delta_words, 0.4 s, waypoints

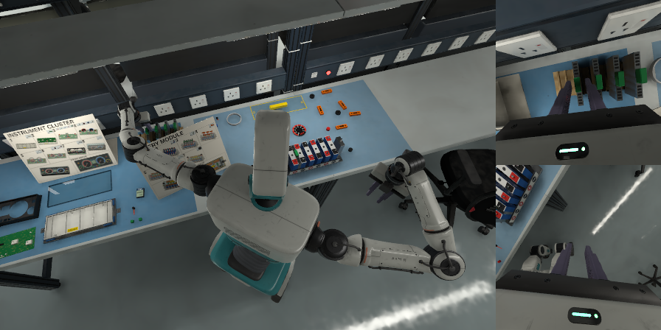R 458 941 378, 1 100 1, 73 0 -68, 33. L -600 1161 877, -5 97 25, 98 -1 20, 34. Base. Camera 2004, -3 87 48, 100 3 0

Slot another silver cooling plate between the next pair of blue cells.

L up 1 close 28 B500500500
